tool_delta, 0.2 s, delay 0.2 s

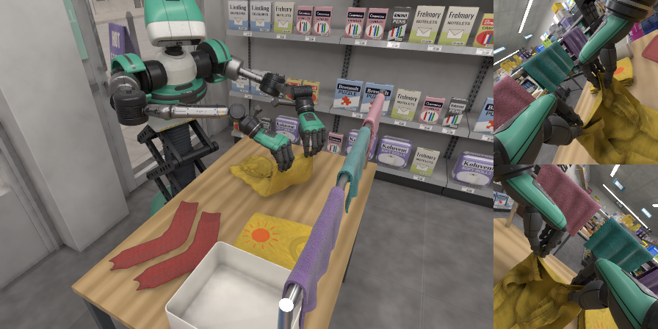R 112 517 787, 26 96 -13, 86 -29 -41, 0, tips 15 39 126, 21 55 126, 3 53 126, -13 47 122, -27 49 109. L 200 520 865, 5 96 -27, -15 28 95, 0, tips 13 -41 125, 21 -52 126, 4 -53 125, -12 -47 122, -28 -49 109. Base. Camera 666, -1 55 84, 100 2 0

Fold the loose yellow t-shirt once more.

R500476483501500501499t502519493i499488496m501496498r500500500l500500500 L524515486499501502500t503483494i499510496m501505498r500500500l500500500 B500500500
